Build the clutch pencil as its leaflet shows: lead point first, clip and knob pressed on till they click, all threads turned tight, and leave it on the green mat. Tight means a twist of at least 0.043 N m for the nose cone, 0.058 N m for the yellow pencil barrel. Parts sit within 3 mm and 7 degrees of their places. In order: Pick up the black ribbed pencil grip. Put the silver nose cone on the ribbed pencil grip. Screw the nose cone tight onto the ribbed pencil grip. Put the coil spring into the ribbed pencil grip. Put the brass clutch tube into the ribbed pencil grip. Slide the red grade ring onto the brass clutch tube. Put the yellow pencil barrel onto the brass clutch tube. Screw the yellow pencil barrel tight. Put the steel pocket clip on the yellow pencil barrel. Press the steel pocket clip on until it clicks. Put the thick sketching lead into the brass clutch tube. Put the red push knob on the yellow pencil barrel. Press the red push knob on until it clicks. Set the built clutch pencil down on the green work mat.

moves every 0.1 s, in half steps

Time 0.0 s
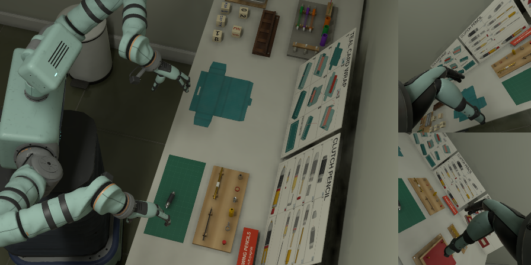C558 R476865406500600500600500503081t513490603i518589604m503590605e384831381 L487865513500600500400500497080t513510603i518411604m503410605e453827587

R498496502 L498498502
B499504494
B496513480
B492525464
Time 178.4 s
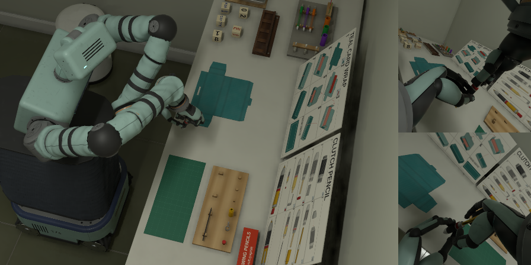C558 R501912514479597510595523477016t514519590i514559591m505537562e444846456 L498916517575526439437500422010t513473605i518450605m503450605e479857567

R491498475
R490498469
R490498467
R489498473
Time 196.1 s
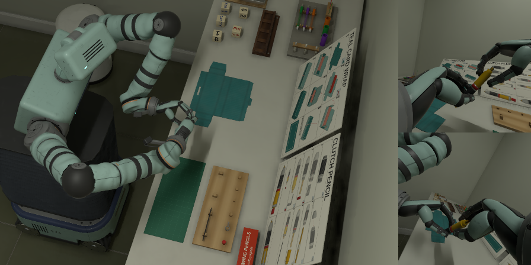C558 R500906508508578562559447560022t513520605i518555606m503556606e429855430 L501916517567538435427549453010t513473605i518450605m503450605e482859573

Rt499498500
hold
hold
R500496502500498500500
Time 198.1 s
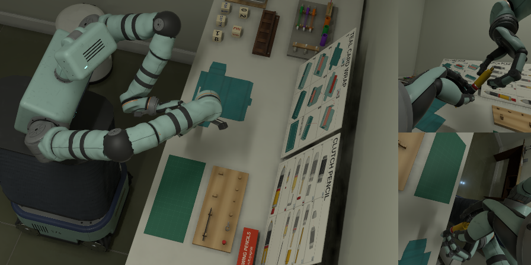C558 R501907507506582558427543446030t513518605i518561605m503561605e453857459 L501916517567537435427549453010t513473605i518450605m503450605e481858573

R498496502490408432500e467460486
R498496502490408432500
R498494502492408435500
R498494502494408435500
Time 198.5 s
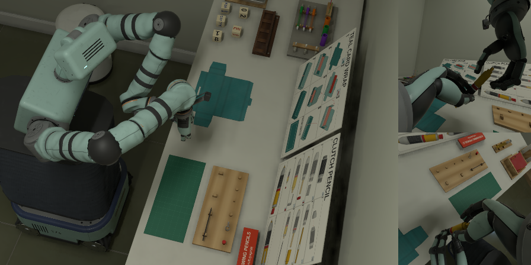C558 R501906508507582557507556418030t513518605i518561605m503561605e445850452 L501916517567537435427549453010t513473605i518450605m503450605e481859573

R498496500494410433500
R496496500494410433500
R496496502494410435500
R498498502494410435500
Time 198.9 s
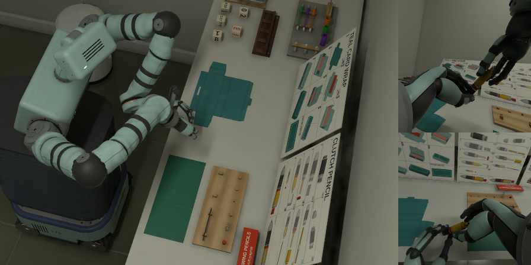C558 R501906508508581558580529448030t513518605i518561605m503561605e436853437 L501916517567538435427549453010t513473605i518450605m503450605e481859573

R498498502495412437500
R496498500497420443500e468550444
R496498498499442460500
R498498498499464474500
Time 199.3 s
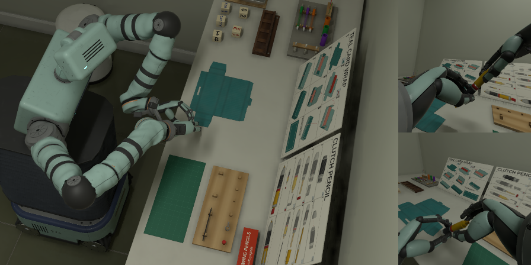C558 R500906508507580559600493497030t513518605i518561605m503561605e429862425 L501916517567538435427549453010t513473605i518450605m503450605e482859573

R500498500499484488500
R500498502500496498500
R500498502502498500500
hold
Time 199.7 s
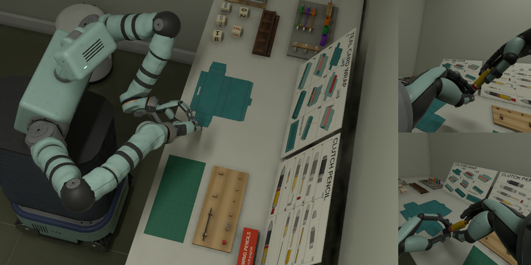C558 R501906508507580560599489503030t513518605i518561605m503561605e428864424 L501916517567538435427549453010t513473605i518450605m503450605e481859573

hold
hold
R498498504
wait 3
R498496502t500507500i500496500m500496500
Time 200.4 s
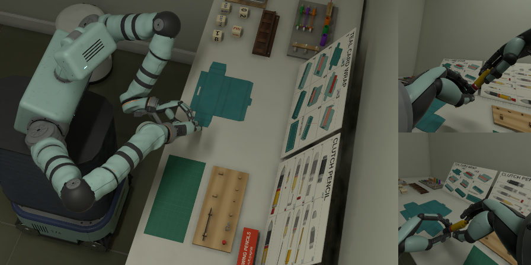C558 R501906508507580560599490503030t513518605i518561605m503561605e428864424 L501916517567538435427549453010t513473605i518450605m503450605e481859573

R498494504498500500500
Rt500507499m500496500
Rt500506499i500496500m500495500
R498498502t500505500i500496500
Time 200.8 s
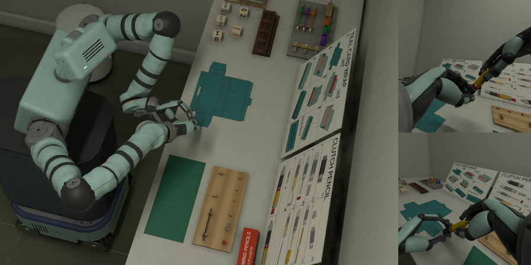C558 R501906508507580559599490503017t513526604i518556605m503555605e428864424 L501916517567538435427549453010t513473605i518450605m503451605e481859573

Rt500503500i500496500m500495500
Rt500498500i500496500m500495500
Rt500497500i500496500m500495500
Ri500496500m500495500
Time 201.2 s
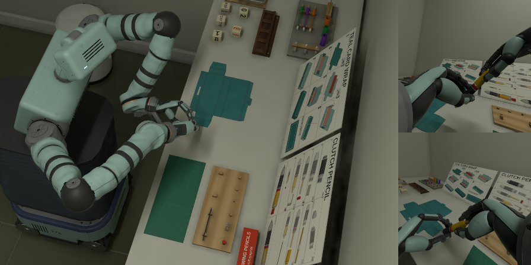C558 R501906508507580559599490503013t512525604i518551605m503550605e428864424 L501916517567538435427549453010t513473605i518450605m503451605e481859573

Ri500496500m500495500
R498498502500502502500i500496500m500495500
R498498502501512508500i499500500m500495500
R498498502504526519500t501505499i499499499m500500499
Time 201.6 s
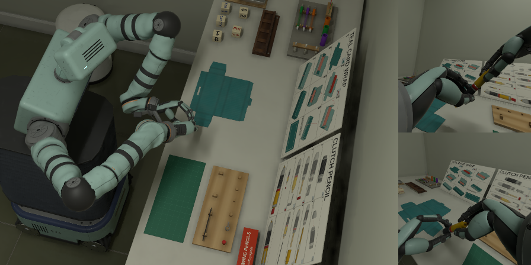C558 R501906508507580560600494496011t512524605i518549605m503546606e428863424 L501916517567538435427549453010t512473605i518450605m504450605e481859573

R498496504504548537500t501510498i499497499m500500499
R500496504506570551500t501508498i500497499e531458548
R500496504507580559500t501507498i500495499m500498499
R498496504507584561500
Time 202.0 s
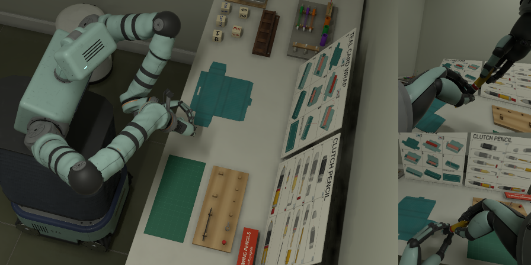C558 R501906508507579560579533448010t512526604i518550605m503547605e433856433 L501916517567537435427549453010t513473605i518450605m504451605e481859573

R498498502507584563500
R498498502507584563500
R498496502507584563500
R500496502507584563500
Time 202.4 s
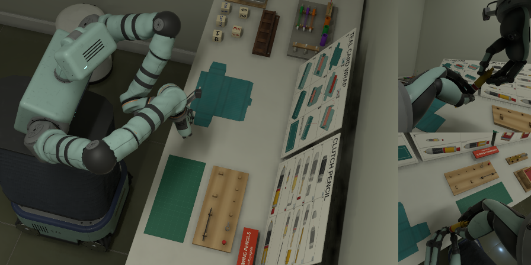C558 R501906508507579560521558421009t512526604i518549606m503547605e441851446 L501916517567538436427549453010t513473605i518450605m504451605e481859573

R500496504507582561500e541502559
R498496504507582561500
R498496502507582561500
R498498502509582561500
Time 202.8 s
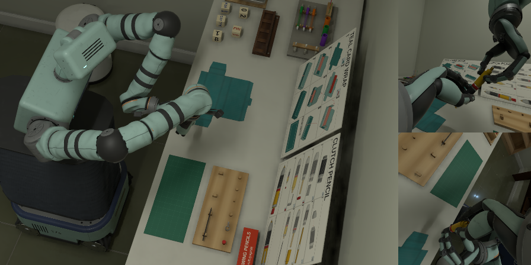C558 R501906508508580560436550441009t512526604i518549606m503547605e449853456 L501916517567538435427549453010t513473605i518450605m504451605e481858573

R500498500509582561500
R498500500509582561500
R498498502509582561500 Lt500479492
R496498500509582561500e511538479
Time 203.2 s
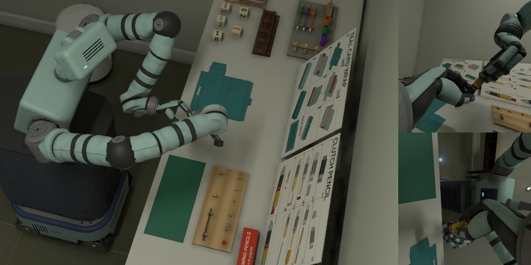C558 R501906508508580560401511498009t512526604i518549606m503547605e455862456 L501916517567538435427549453010t513473605i518450605m504451605e481858573

R496498500509582561500
R496498500509582561500
R498498500509582559500
R498498500509582559500e468508444 Le504506502
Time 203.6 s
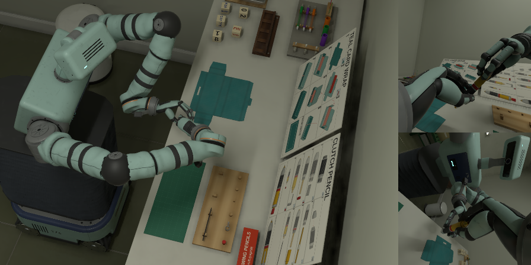C558 R501906508507580560424466555009t512526604i518549606m503547605e452867446 L501916517566538435427549453010t513473605i518450605m503451605e481858573

R496498502509584561500
R496498502509584561500
R496498500509584561500
R496498502507584559500e446474463
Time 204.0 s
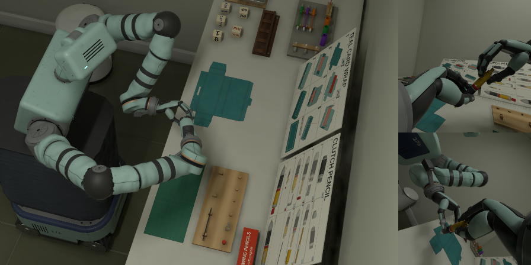C558 R501906508506580560494440580009t512526604i518549606m503547605e441864434 L501916517566538435427549453010t512473605i518450605m503451605e481858573

R498498502507582559500
R498498502506576555500
R496498502503558541500
R496498502503538525500
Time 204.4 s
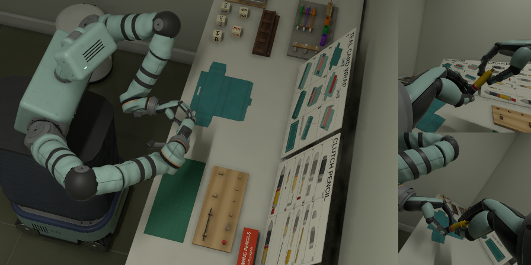C558 R501906508507580560553446566009t512526604i518549606m503547605e431857429 L501916517567537435427549453010t512473605i518450605m503450605e481859573

R498498502501518512500
Rt501504499i500496498
hold
hold
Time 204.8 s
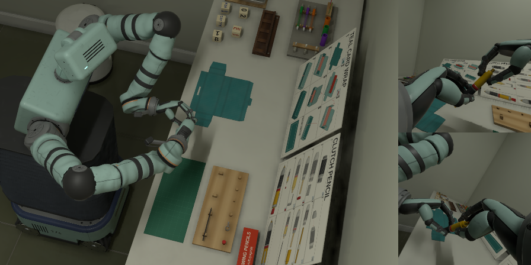C558 R501906508507580560558448563010t512526604i518549605m503547605e429856429 L501916517567538435427549453010t512473605i518450605m503450605e482859573

R496496502t501503499i500497499m500499499
Rt500501500i500499500m500499500
Rt500499500i500501500m500501500
Rt500499500i500501500m500502500
Rt500498500i500502500m500503500
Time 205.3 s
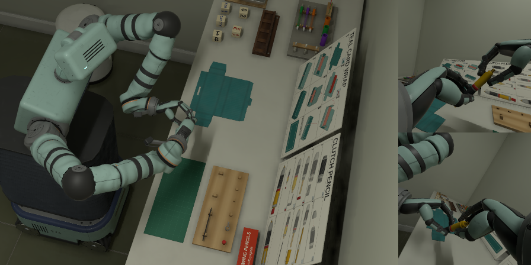C558 R501906508507580560558448563012t512524604i518550605m503547605e429856429 L501916517567538435427549453010t512473605i518450605m503450605e481859573

Rt500498500i500503500m500503500
Rt500495500i500507500m500507500
Rt501493500i500509500m500511500
Rt501495500
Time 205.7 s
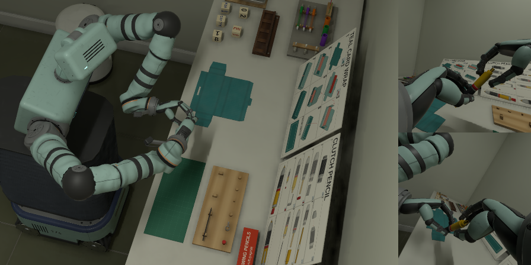C558 R501906508507580560558448563020t512521604i518555605m503552605e429856429 L501916517567538435427549453010t512473605i518450605m503450605e481859573

Rt501498500i499504500
hold
hold
R498496502500498498500
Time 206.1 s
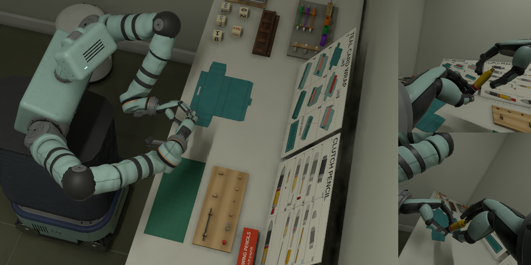C558 R501906508507580560557448563030t513518604i517560605m503560605e429856429 L501916517567538435427549453010t512473605i518450605m503450605e481859573

R498496502499488490500
R500496502496474479500 Lt503479492m501510495
R500498504494450463500
R500498504492428447500e554532520
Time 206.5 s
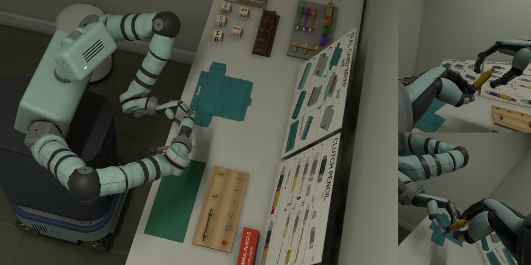C558 R501906508508580559533442574030t513518604i517560605m503560605e433860430 L501916517567538436427549453010t513473605i518450605m504450605e481859573

R500498502493416439500
R498498502492412435500
R498500504492410433500e566528554 Lm499509496
R498498504490408432500
